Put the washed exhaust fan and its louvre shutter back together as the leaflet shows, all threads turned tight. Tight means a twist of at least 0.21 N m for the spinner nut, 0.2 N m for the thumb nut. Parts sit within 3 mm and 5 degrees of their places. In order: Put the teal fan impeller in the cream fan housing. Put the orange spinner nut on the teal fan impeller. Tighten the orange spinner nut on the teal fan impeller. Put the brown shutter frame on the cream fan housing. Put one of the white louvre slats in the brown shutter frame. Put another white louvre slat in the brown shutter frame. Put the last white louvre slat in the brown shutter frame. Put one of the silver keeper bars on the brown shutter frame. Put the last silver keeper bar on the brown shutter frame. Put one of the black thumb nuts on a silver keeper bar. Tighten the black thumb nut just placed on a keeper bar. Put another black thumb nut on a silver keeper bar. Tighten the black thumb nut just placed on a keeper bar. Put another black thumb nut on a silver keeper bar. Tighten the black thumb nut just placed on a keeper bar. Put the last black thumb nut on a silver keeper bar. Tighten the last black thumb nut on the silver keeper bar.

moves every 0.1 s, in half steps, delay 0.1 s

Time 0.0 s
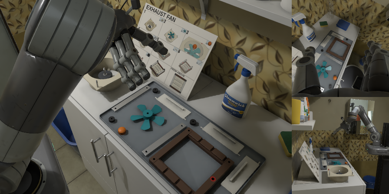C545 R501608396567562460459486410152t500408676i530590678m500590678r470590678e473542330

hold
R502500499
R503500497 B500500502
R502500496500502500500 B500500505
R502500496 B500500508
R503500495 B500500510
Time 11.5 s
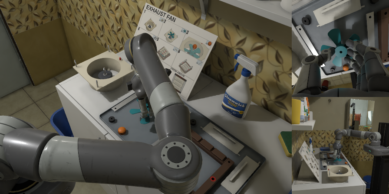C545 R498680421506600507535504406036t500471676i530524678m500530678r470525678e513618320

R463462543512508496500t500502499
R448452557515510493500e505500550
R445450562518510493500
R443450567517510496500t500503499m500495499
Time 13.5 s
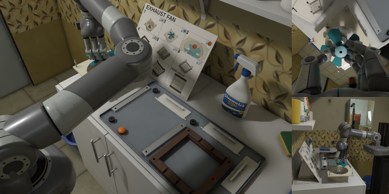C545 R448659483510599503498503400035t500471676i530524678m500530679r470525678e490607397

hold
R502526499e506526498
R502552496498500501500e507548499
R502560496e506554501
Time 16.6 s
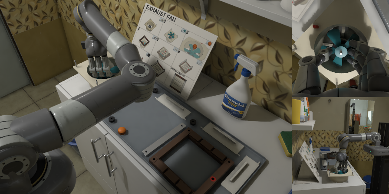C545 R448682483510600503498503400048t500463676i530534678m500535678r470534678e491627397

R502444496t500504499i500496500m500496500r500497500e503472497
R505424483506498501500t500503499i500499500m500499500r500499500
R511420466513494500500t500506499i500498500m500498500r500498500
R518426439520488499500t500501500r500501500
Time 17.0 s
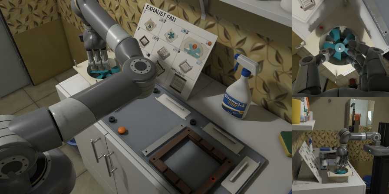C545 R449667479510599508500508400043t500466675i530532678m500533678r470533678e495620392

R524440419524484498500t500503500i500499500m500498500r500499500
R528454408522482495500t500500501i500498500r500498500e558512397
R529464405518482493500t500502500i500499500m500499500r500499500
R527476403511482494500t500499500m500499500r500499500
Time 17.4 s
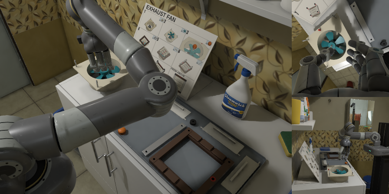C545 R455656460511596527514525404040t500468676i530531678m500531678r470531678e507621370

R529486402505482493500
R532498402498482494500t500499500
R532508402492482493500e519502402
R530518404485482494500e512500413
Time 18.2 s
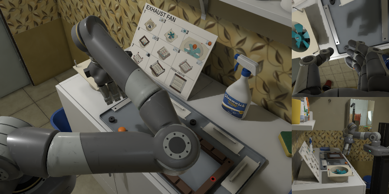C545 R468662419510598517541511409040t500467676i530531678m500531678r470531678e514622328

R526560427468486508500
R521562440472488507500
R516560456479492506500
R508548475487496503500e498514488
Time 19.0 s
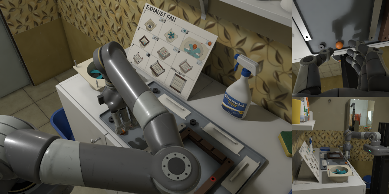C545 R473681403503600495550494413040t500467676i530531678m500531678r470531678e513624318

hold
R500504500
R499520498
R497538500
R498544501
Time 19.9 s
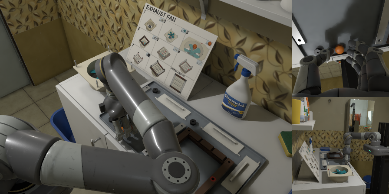C545 R473692403503600495550494413040t500467676i530531678m500531678r470531678e512630317

R500508500
hold
hold
Rt500503500i500497500m500496500r500497500
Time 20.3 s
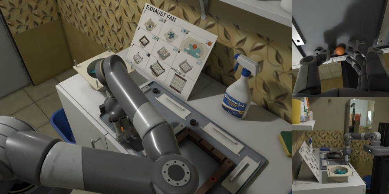C545 R473693403503600495550495413039t500468675i530531678m500531678r470531678e512631317

Rt500509500i500490500m500490500r500489500
Rt500502500i500499500m500499500r500499500
Rt500506499i500498500m500499500r500499500
Rt500510498i500498499m500498499r500499499
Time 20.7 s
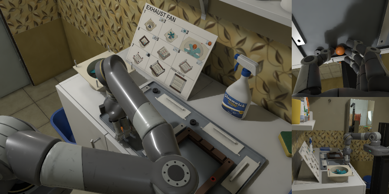C545 R473693403503600496550495413034t500469676i530527678m500526678r470527678e512631317

hold
hold
Ri500498500m500497500r500498500
Rm500496499r500498500
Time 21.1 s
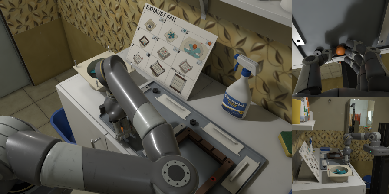C545 R473693403503600496550495413027t500475675i530524677m500525678r470524677e512631317

R500496497i500498500
R500488497t500505499r500498500
R500482500m500495499
R500480500i500499500m500494499
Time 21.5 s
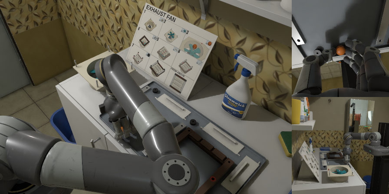C545 R473691403503600495549494413026t500476675i530522677m500526678r470522677e512630317

R500474500r500499500
R500466500t500504499i500499500m500493498
R500466500r500499500
R500472500i500499500
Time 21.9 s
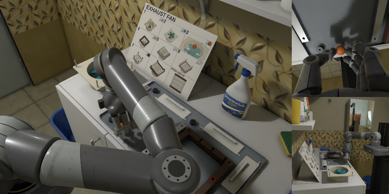C545 R473684403503600495550494413026t500476675i530521677m500525678r470521677e512625318

R500484500
Rt500505499
hold
Rm500493498
R500498503500498500500
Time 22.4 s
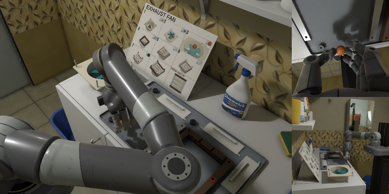C545 R473682403503600495550494413025t500477675i530520677m500525678r470521677e513624318

R494486518506488498500
R488472536513476497500e502494519
R484466544515468496500e503494529
R483464549515466493500
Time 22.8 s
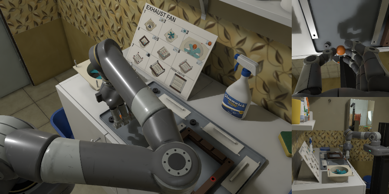C545 R471677410506600503563499422025t500477675i530520677m500525678r470521677e513623322

R482464551515466493500
R482466551515464493500
R482468551512464493500
R483470552511466491500
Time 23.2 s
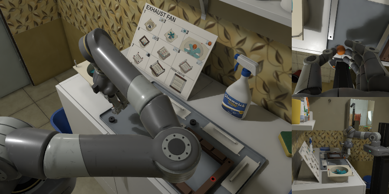C545 R467669421509598515581501442025t500477675i530520677m500525678r470521677e514618330

R483472555510466490500e501486543
R483474555508464491500e500488544
R483478555507464492500
R480480555504464492500
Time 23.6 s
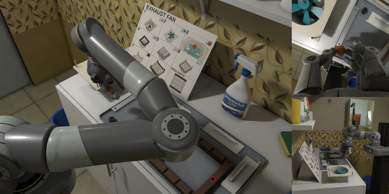C545 R463664434511597523594498466025t500477675i530520677m500525678r470521677e514613340

R480482558504462492500
R483486558501462492500
R483490555499464493500
R483490558497464493500e489482553
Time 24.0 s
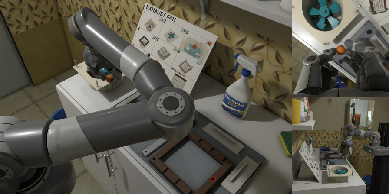C545 R459660446510596526599491494025t500477675i530520677m500525678r470521677e512607351

R481492559497464493500e484484559
R481496559495464494500e481482559
R481498556492464493500e480480558
R481500556491464495500
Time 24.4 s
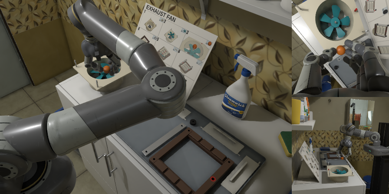C545 R454659459508597523597487522025t500477675i530520677m500525678r470521677e507603365

R483504558489464493500
R483508555488466494500
R483510552485466497500
R483514552483468498500e462492567
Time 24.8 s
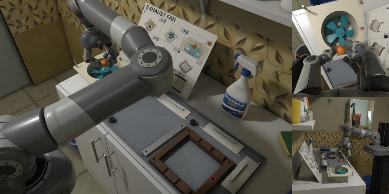C545 R450661471506599515586487549025t500477675i530520677m500525678r470521677e500598379

R486518550486470499500
R487526541487474500500
R493530529492482499500
R494532518497490500500
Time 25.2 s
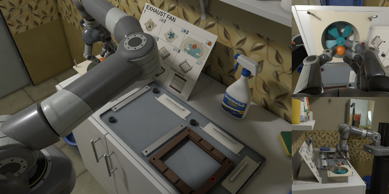C545 R448667481505600505575493566025t500477675i530520677m500525678r470521677e493598391

R498520507500496500500
Ri500499500m500492498r500499500
hold
hold
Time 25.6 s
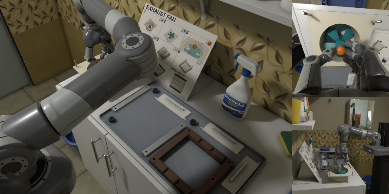C545 R447669481505600505574493567025t500477675i530520677m500525678r470521677e492599392

R501516502
R503532500
R501532502e503520503
R500520500e503520503
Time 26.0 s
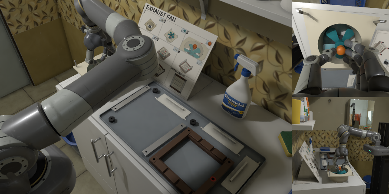C545 R448674482505600505574493567025t500477675i530520677m500525678r470520677e492601392

R499514498
R502510499
R502510499
R500508500
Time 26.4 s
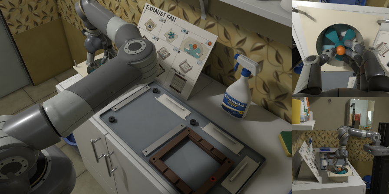C545 R448677482505600505574493567025t500477675i530520677m500525678r470520677e493604392

Rm500492498
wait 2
Rt500503499m500496499
Rt500501500m500500501
Rt500498500i500502500m500502500r500502500
Rt500497500i500503500m500503500r500503500
Rt500496500i500505500m500504499r500505500
Rt500496500
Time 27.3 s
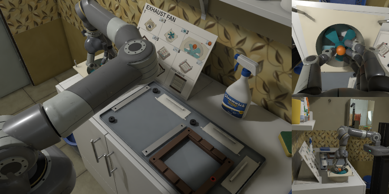C545 R448677482505600505574493567029t500475675i530521677m500527678r470521677e493604392

Ri500504500m500501500r500503500
Rt500497500i500504501m500499500r500503501
Rr500503501
Ri500503501
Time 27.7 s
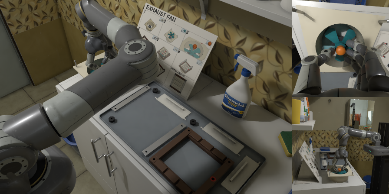C545 R448677482505600505574493567035t500471675i530527677m500529678r470526677e493604392

hold
Rr500501500
hold
R500500500499500498500
R501498502
Rt500504500i500495500m500495500r500496500
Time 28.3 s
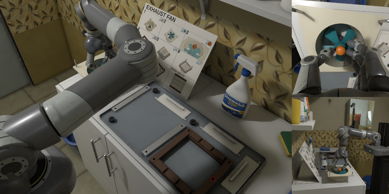C545 R448677482506600505574493567035t500470675i530528678m500529678r470528678e493604393

hold
Rr500496500
Rt500504500i500495500m500495500r500496500
Rt500504500m500501500r500496500
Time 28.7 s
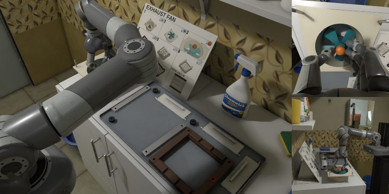C545 R448677482506600504574493567028t500473675i530523678m500525678r470524678e493604393

R500500500t500501500i500500499m500499500r500501500
Rt500503499i500500499m500498499r500500499
Rt500505498i500499499m500495498r500499499
Rt500506498e497488500
Rt500506498i500498500m500495499r500498500e492464499
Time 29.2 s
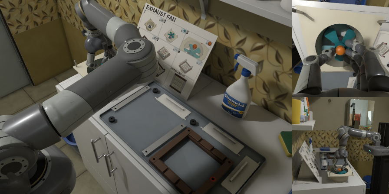C545 R448677482506600504574493567026t500475675i530521677m500525678r470522677e492603393

Ri500498500e486446499
Re483442498
Rm500494499r500499500e479440499
Re476440499
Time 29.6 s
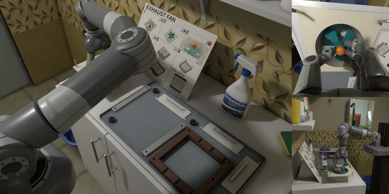C545 R448677482506600504574493567026t500475675i530519677m500525678r470521677e488590393

Rr500499500e472442500
Rt500506498i500499500e470446501
Re467446501
Re464448503
